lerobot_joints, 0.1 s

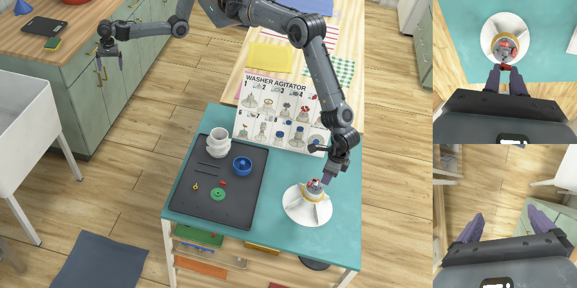R joints 15 -5 -1 87 18 -98 87, 529 -203 72, 8 13 -99, 97 -23 4, 94. L joints 29 112 -116 64 -7 46 -154, -58 847 197, 1 -1 -100, -76 -65 0, 24. Torso joints 569. Base. Camera 638 1391 1238, -28 -60 -75, -93 37 4
{"right_j1.pos": 14.9, "right_j2.pos": -5.0, "right_j3.pos": -1.2, "right_j4.pos": 87.5, "right_j5.pos": 18.4, "right_j6.pos": -98.3, "right_j7.pos": 87.3, "right_grip.pos": 100, "left_j1.pos": 29.5, "left_j2.pos": 112.4, "left_j3.pos": -116.0, "left_j4.pos": 63.7, "left_j5.pos": -7.0, "left_j6.pos": 45.9, "left_j7.pos": -153.9, "left_grip.pos": 25, "t1.pos": 569.3, "forward.pos": 0.0, "left.pos": 0.0, "turn_left.pos": 0.0}

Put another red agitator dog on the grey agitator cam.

{"right_j1.pos": 14.9, "right_j2.pos": -5.0, "right_j3.pos": -1.2, "right_j4.pos": 87.5, "right_j5.pos": 18.4, "right_j6.pos": -98.3, "right_j7.pos": 87.4, "right_grip.pos": 100, "left_j1.pos": 32.5, "left_j2.pos": 110.0, "left_j3.pos": -120.1, "left_j4.pos": 61.7, "left_j5.pos": -5.2, "left_j6.pos": 44.8, "left_j7.pos": -153.3, "left_grip.pos": 17, "t1.pos": 569.5, "forward.pos": 0.1, "left.pos": -0.1, "turn_left.pos": 0.0}
